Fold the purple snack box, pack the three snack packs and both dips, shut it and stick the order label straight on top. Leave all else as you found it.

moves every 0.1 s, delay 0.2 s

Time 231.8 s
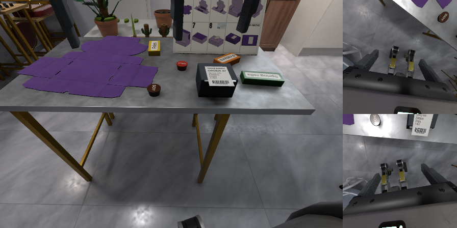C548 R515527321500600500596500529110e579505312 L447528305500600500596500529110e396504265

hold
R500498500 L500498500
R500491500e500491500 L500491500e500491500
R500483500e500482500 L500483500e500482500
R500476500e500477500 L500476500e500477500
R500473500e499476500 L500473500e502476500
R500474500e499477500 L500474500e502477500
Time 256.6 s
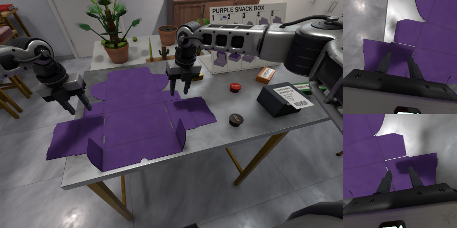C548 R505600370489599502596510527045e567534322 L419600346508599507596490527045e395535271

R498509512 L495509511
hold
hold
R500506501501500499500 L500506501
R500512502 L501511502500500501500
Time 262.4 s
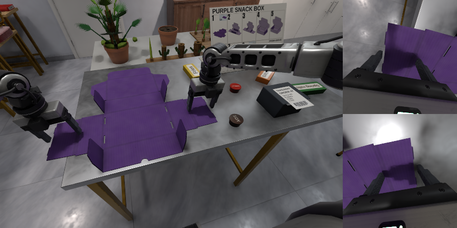C548 R527611360492600498596508528090e584538315 L408611325509600502596491527090e383540257

R488501496 L509499503
R488496496499500502500 L510496503
R489491496 L510492503500501499500
R488486496500499502500 L512487503500501500500
R486483496500499500500 L514484503500501502500
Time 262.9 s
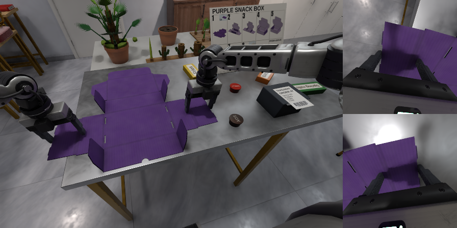C548 R526612359495600498596505527092e582538316 L409612326507600502596493528093e384540258

R484484496501499497500 L517484504499501504500
R482486495502499494500 L519486505498501506500
R480490494502499492500e479489509 L520489506498501508500
R481494494502499494500 L519494505499501506500
R489501496500499501500 L512501503500501499500
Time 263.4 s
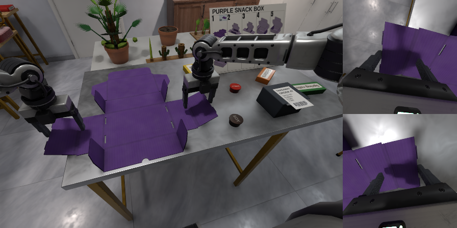C547 R523604359505600502596495527092e579534318 L411605327495600498596505529093e386536263

R498509499497499509500 L503509501502501491500
R504515501495499514500 L496515499504501485500
R507517502495499517500 L494517498505501483500
R509517502495499517500 L491517498505501484500
R511515503496500514500 L489515497504501486500
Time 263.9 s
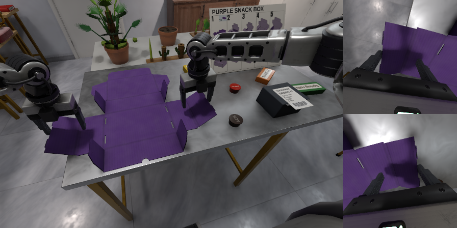C547 R523603359506600502596494527091e578533319 L411605327495600498596506528092e386536263

R509509502498500509500 L491509498503500491500
R504503501499500504500
hold
L500500500
hold
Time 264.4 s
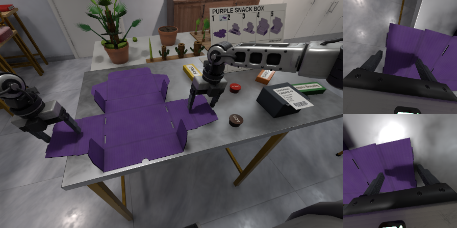C548 R528609360486599497595514528090e587538314 L407610325513599504595486527090e382540255

hold
R500501499
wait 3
R499503499 L503503501
R497505499 L507505502
R494504498 L509504502500500499500
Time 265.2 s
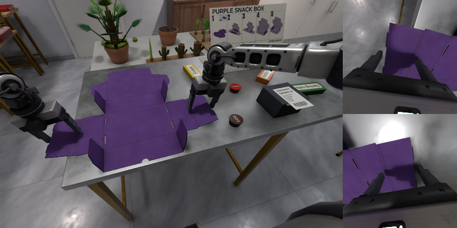C548 R527610360486599496595514528090e587538314 L407610325513599504595486527090e382540255

R493499499499500502495 L508498502500500498495
R495488499499500504500 L505486501501500497500
R495476499499500505489 L505473502502500495487
R494467498499500505500 L506465502501501495500
R489463497498500505490 L510462503501501495490
